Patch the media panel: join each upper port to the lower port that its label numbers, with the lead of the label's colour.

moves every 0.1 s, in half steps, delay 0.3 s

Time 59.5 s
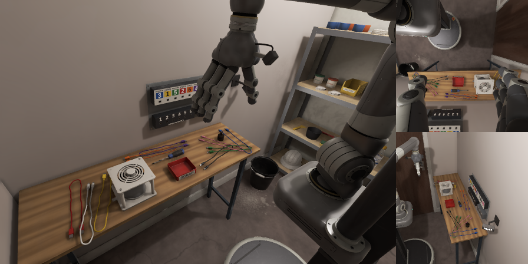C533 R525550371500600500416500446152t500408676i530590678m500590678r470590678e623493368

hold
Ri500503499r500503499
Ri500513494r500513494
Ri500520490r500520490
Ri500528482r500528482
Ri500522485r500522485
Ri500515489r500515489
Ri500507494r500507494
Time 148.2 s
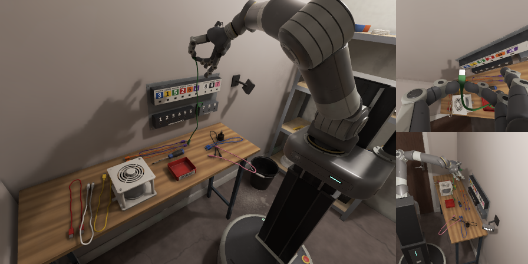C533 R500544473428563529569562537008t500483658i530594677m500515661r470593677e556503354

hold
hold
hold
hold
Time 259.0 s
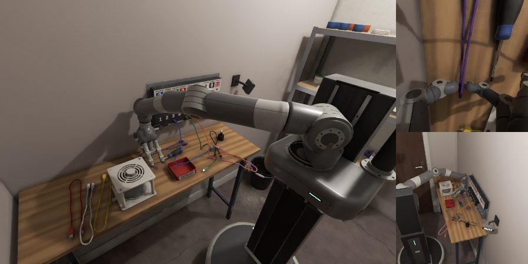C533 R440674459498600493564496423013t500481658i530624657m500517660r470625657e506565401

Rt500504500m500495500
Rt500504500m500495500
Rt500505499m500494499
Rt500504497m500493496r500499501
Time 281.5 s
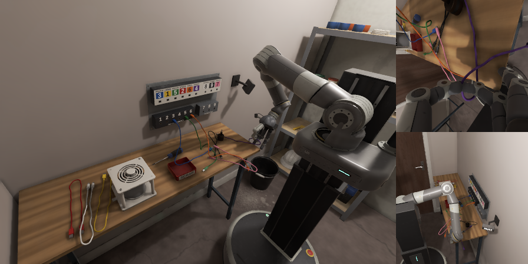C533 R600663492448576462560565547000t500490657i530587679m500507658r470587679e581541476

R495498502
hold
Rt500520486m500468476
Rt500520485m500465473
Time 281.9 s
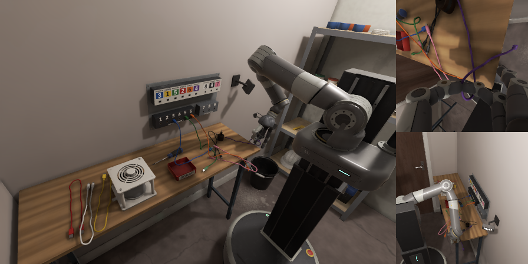C533 R601664494456584468565555552000t500490657i530590678m500507659r470590678e574541471

R498498499m500466475
Rt500522486
Rt500522485
hold
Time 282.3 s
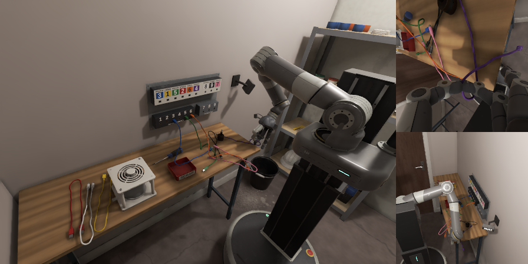C533 R601665493451580464563561549000t500490658i530594676m500507660r470594676e578542474

hold
hold
hold
hold
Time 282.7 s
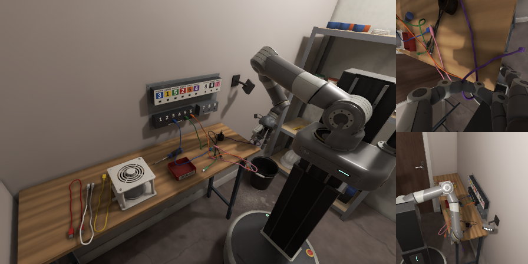C533 R601665493451579464562561549000t500490658i530594676m500507660r470594676e579542475

hold
hold
hold
hold
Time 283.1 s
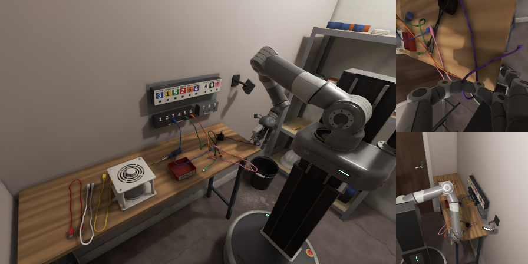C533 R601665493451579464562561549000t500490658i530594676m500507660r470594676e579542475

hold
hold
hold
hold
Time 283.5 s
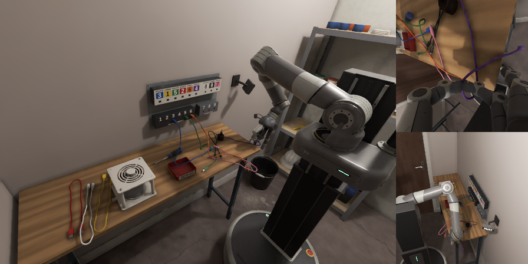C533 R601665493451579464562561549000t500490658i530594676m500507660r470594676e579542475

hold
hold
hold
hold
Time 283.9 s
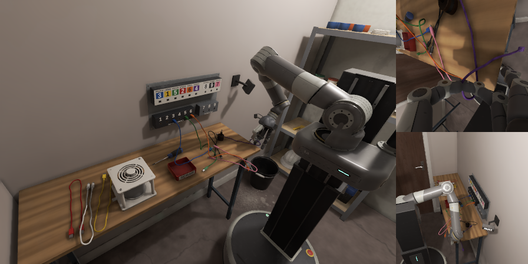C533 R601665493451579464562561549000t500490658i530594676m500507660r470594676e579542475

hold
hold
hold
hold
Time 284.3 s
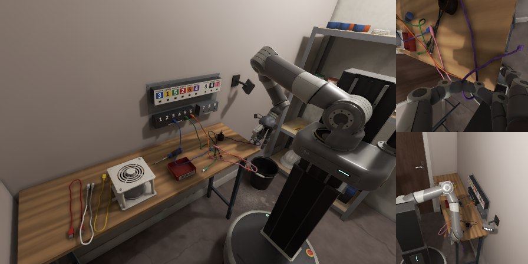C533 R601665493451579464562561549000t500490658i530594676m500507660r470594676e579542475

hold
hold
hold
hold
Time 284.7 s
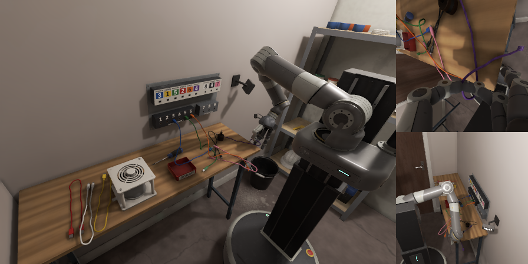C533 R601665493451579464562561549000t500490658i530594676m500507660r470594676e579542475

hold
hold
Ri500511495r500511495
Ri500519489r500519489
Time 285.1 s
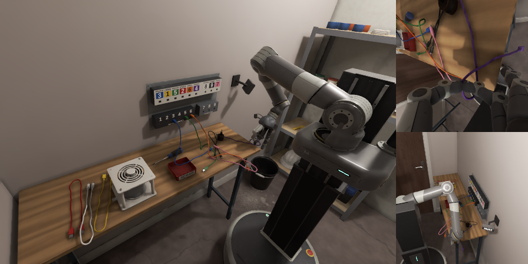C533 R601665493451579464562561549000t500490658i530594676m500507660r470594676e579542475

Ri500519489r500519489
Ri500518488r500518488
Ri500514490r500514490
Ri500512490r500512491
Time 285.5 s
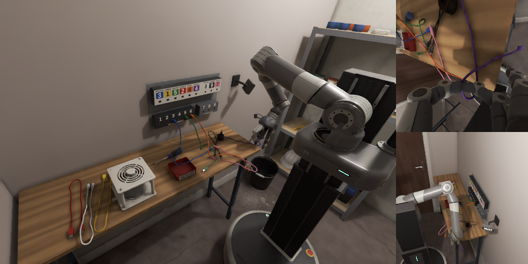C533 R601665493451579464562561549000t500490658i530607670m500507660r470606670e579542475

Ri500507494
hold
hold
R495476502507500488500r500502498
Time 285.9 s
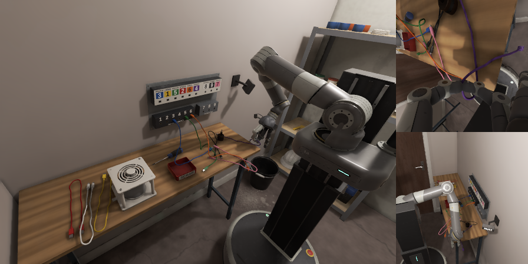C533 R601665493451579464562561549000t500490658i530624658m500507660r470625657e579542475

R491450507513502477500
R486438508516502474500
R488436508515500476500
R490434511513500483500
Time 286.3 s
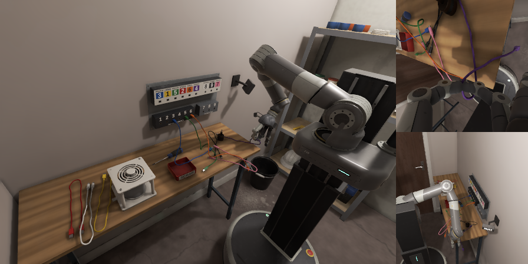C533 R601661494455583467566556550000t500490658i530627655m500507660r470624657e576540472

R487434512510500489500
R482438519512500492500
R473440526514500490500e477468442
R469440531516502491500e475474440
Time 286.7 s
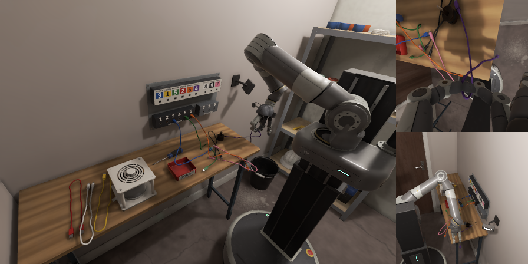C533 R598647496469592477574539555000t500490658i530626655m500507660r470624657e565528455

R467440532516502491500
R469440533518502492500
R468442535518502492500
R463448536518502492500
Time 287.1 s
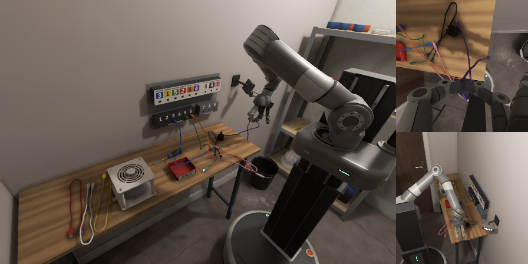C533 R593634503475596488577527558000t500490658i530626655m500507660r470624657e560521442

R460456539517500494500
R457470542517500495500
R457484542515502495500
R455496541514502497500
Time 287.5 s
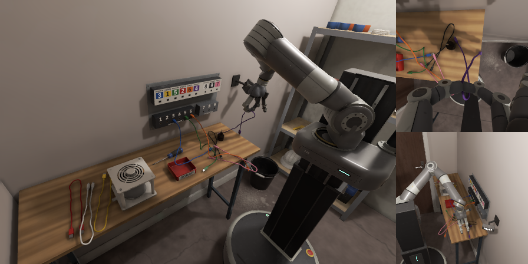C533 R585621511482598502579514559000t500490658i530626655m500507660r470624657e556516430

R456504537513500499500
R462514527511502498500e478532485
R472520511510504495500e476534478
R494524481504504495500
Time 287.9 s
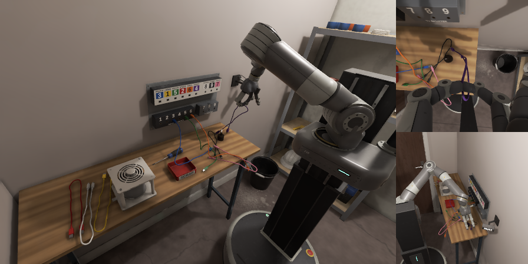C533 R575619520485598512580505560000t500490658i530626655m500507660r470624657e553518425

R519524454498504495500
R531524445495506496500
R531524445493506495500
R529528445491506495500
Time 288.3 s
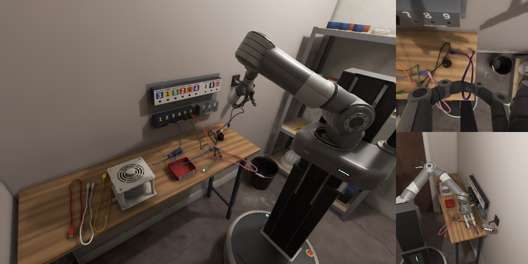C533 R572623520489598517582499558000t500490658i530626655m500507660r470624657e549524421

R528532446489504494500
R528536446489504494500
R526540448489504494500e490520488
R523542449489502494500
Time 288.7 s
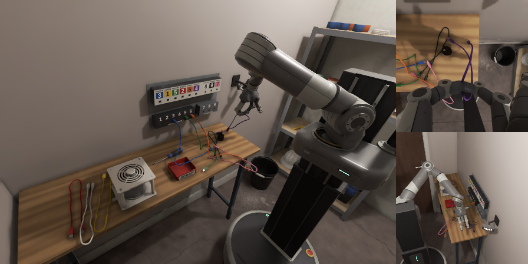C533 R579629507493599512584499554000t500490658i530626655m500507660r470624657e548524415

R523544449491502495500
R524546453493502495500
R522546457493502495500
R519548460
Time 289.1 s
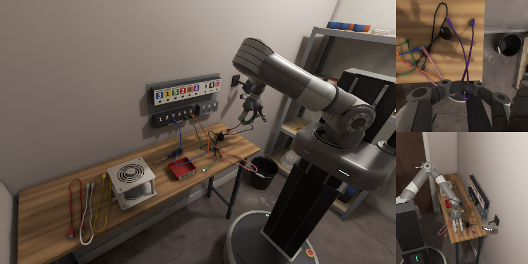C533 R584638496498600504585500552000t500490658i530626655m500507660r470624657e546528413

R519550465497500497500
R518550468
R515552471e490532503
R513552475e490536505
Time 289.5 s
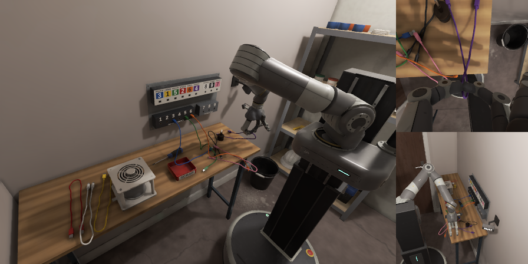C533 R589649486500600501586499551000t500490658i530626655m500507660r470624657e544532412

R513550477e492534505
R511548483e496532511
R510548491e495534513
R511544498e496534518
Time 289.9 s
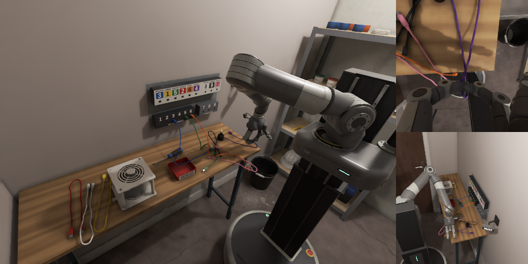C533 R592661480501600500586499551000t500490658i530626655m500507660r470624657e542539412

R514540503e498534523
R518536509500498500500e500536528
R523530513500496500500
R523528513502496501500
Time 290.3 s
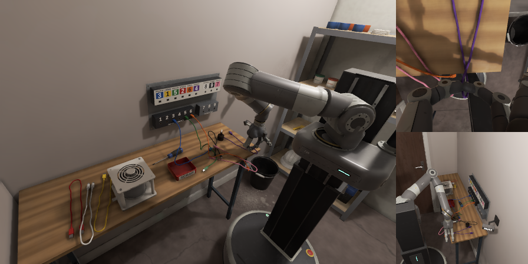C533 R595671478501600500586499551000t500490658i530626655m500507660r470624657e541547415

R519526511502496501500
R512514507500498500500
R504504501
hold
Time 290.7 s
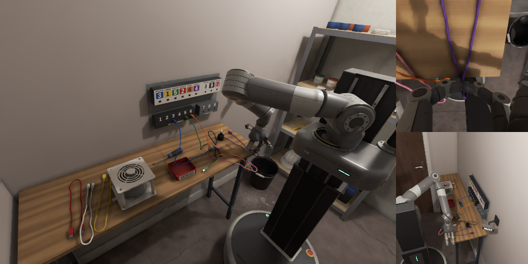C533 R600678481501600500584499554000t500490658i530626655m500507660r470624657e541554421

hold
hold
R500498500499500502500
R503496497495500509500
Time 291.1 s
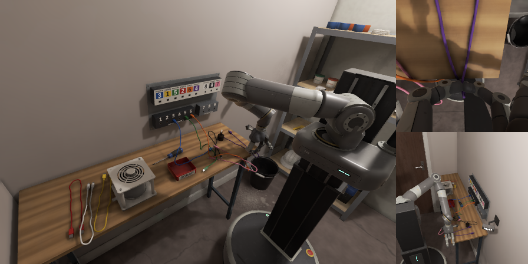C533 R601679482501600500584499554000t500490658i530626655m500507660r470624657e541556424

R509494493490500516500
R512494492489500519500
R512492490486500520500
R512492490486500520500
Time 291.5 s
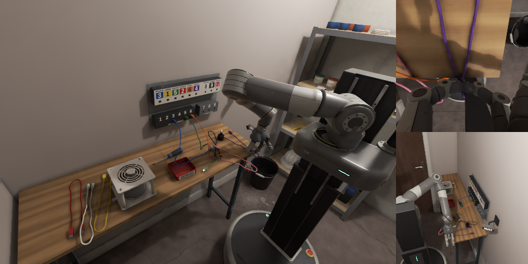C533 R601679481496600497584504554000t500490658i530626655m500507660r470624657e542555426

R512492492486500520500
R512492492486500520500
R510494491486500520500
R509498493486500520500
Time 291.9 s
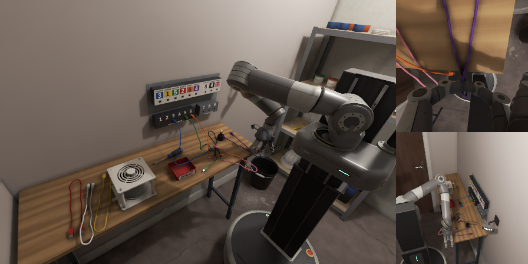C533 R603677479481597488582522553000t500490658i530626655m500507660r470624657e548552441

R508500496486502520500
R505500498486502520500
R505500498488500521500
R505502498489500519500
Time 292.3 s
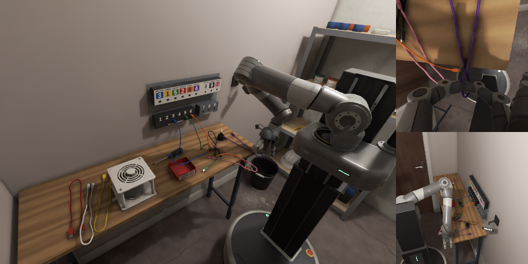C533 R605676477466592478577540549000t500490658i530626655m500507660r470624657e558550456

R506502496487502519500
R506500496486502520500
R505500498486500520500
R505502498488500521500
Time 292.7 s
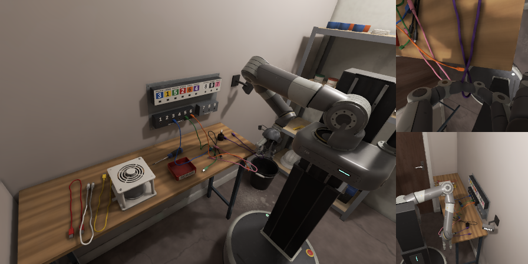C533 R606676476453583470570556544000t500490658i530626655m500507660r470624657e569552469

R505502498488502521500
R505500498489502519500
R505500498489500517500e540526525
R503500497
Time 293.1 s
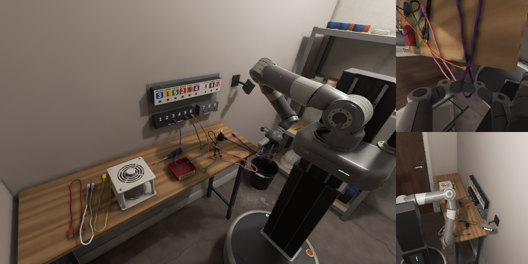C533 R606676475440571463560571538000t500490658i530626655m500507660r470624657e581555479

hold
R500500500500500500500
hold
R497498501
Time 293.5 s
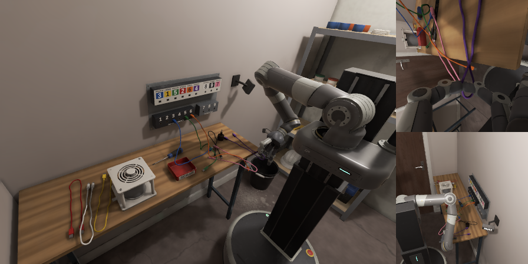C533 R607676474434562459553578533000t500490658i530626655m500507660r470624657e590559485

R489484507505500493500
R479470511510498484500
R472464513512498479500
R470468517514498480500
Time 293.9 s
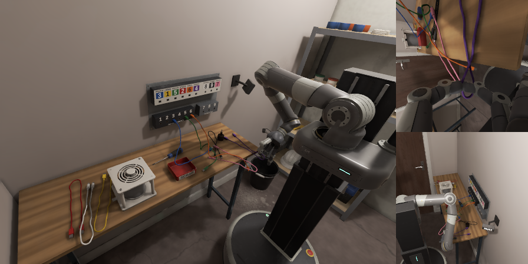C533 R607676475434563459553578533000t500490658i530626655m500507660r470624657e590559485

R471480521514498480500
R472494524512498479500
R469502525512498479500
R471504528514498480500
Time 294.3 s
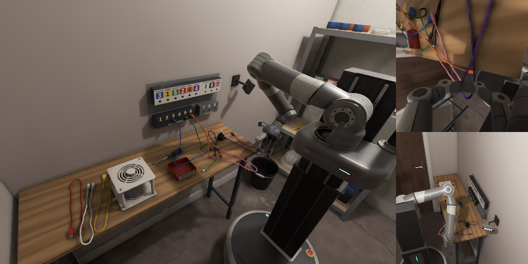C533 R601669478445576465564565541000t500490658i530626655m500507660r470624657e576549475

R471504526514498480500
R473506526514500480500
R480510525513500481500
R491512524513498481500
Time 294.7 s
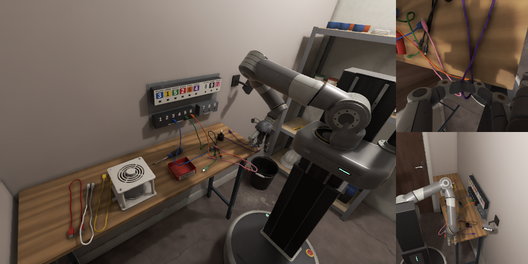C533 R595669485459587472572550548000t500490658i530626655m500507660r470624657e564545462

R502516522513498481500
R512520519513498483500
R515522516512498485500
R514522514512498485500
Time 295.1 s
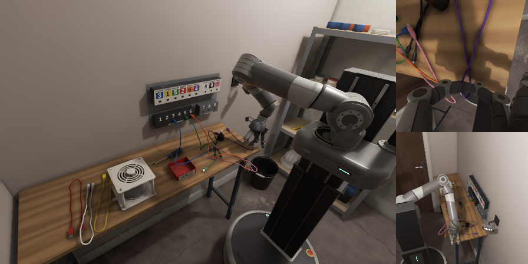C533 R592672490472594481578534552000t500490658i530626655m500507660r470624657e555546451

R510520508512500485500
R509518505509500486500
R509516505509500486500
R507516505509500488500
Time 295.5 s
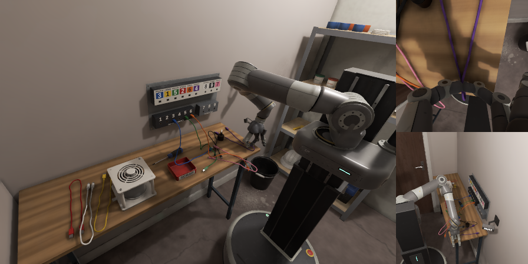C533 R595677494484598489581520556000t500490658i530626655m500507660r470624657e550553444

R504510501505500493500
hold
hold
hold
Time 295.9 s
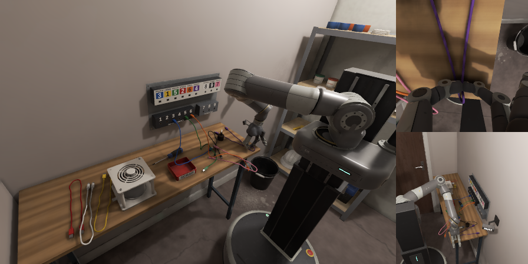C533 R597680495493600495582509557000t500490658i530626655m500507660r470624657e546558438

hold
Rt500505496i500498501m500484490r500501499
Rt500486500m500514499
Rt500482499i500499501m500519499
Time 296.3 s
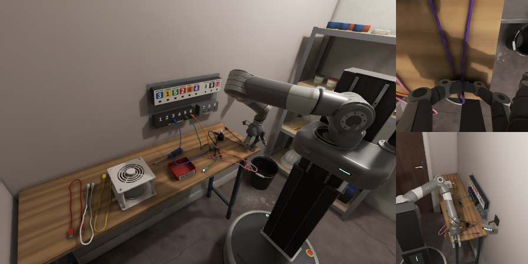C533 R597680495493600495582508557000t500490658i530626655m500507660r470624657e546558437

Rt500481499m500522499
Rt500490500m500510500
Rt500499500m500500501
Rt500504501m500495501
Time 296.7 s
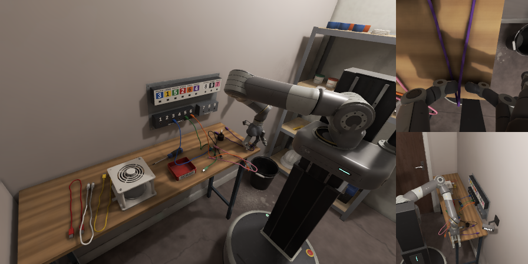C533 R597680495493600495582509557018t500479658i530625656m500520659r470624658e546558437

hold
R502498501
R505486504t500501500
R510472508
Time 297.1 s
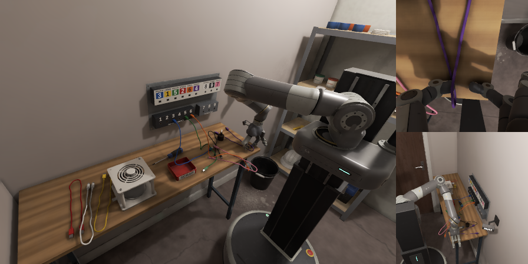C533 R597680495493600495582509557025t500474658i530625657m500523660r470624658e546558437

R513462511
R511456510
R506448513
R501440513
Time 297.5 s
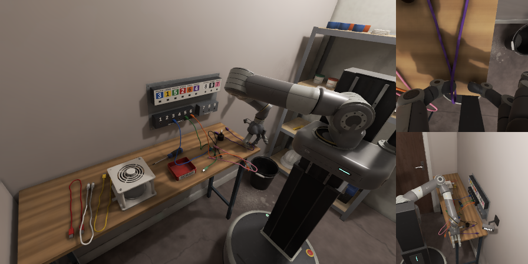C533 R599676496493600495582508557022t500476658i530625657m500522660r470624658e546557438

R500442513e500468489
R499452508500500500500e501478492
R499474504
R499492502
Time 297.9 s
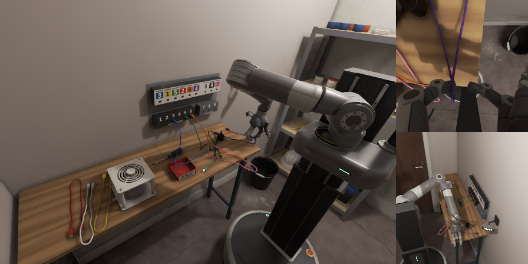C533 R600664499493600495582508557022t500476658i530625657m500522660r470624658e547549438

hold
hold
R498520499t500495500m500505500
R499540497t500491500m500509500
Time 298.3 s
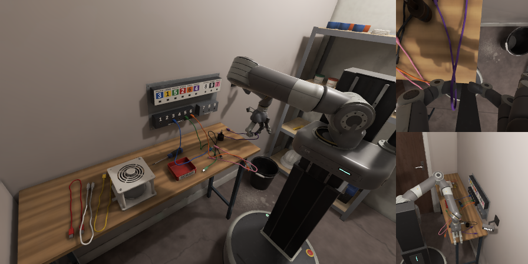C533 R600659500493600495582508557022t500476658i530625657m500522660r470624658e547546436

R500550496
R501550496
R500550496
R498548493
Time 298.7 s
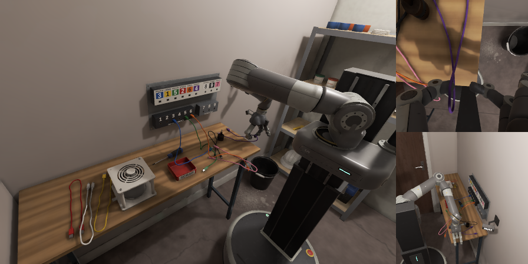C533 R599665500493600495582509557033t500471658i530625657m500527660r470624658e547549437

R487532489
R479514482
R478488483
R485468488
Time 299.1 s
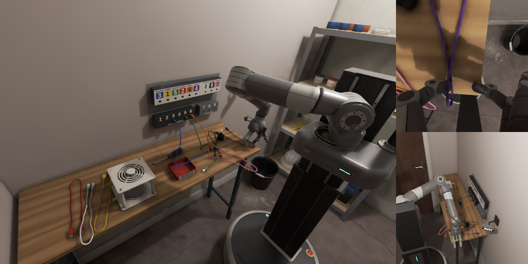C533 R599676498493600495582509557040t500467658i530625657m500531660r470624658e547556439

R491454495
R499448497
R499450497
R498458499
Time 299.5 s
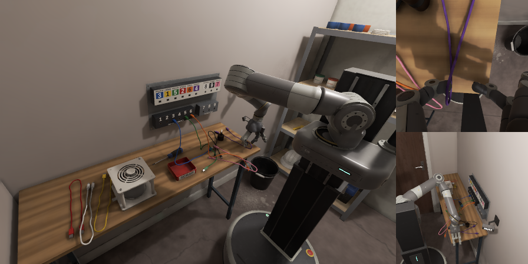C533 R595672495493600495582508557040t500467658i530625657m500531660r470624658e545553434

R500476500
hold
R500500500
hold
